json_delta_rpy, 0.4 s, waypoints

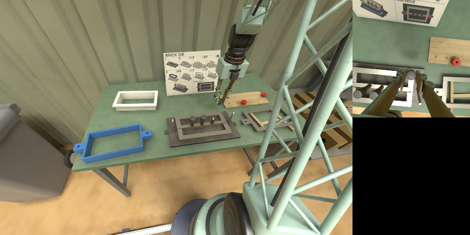R 608 -187 135, 2 -1 -100, -8 -100 1, 32. Base. Head -11 48. Camera 57 195 648, 66 -13 -74, -19 -98 0

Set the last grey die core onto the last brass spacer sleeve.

{"arm": {"position": {"x": -77.5, "y": 58.6, "z": 7.0}, "rotation": {"roll": 0.7, "pitch": 1.1, "yaw": 9.4}, "grip": 0.13}, "base": {"forward": 0.0, "left": 0.2, "turn_left": 0.0}}
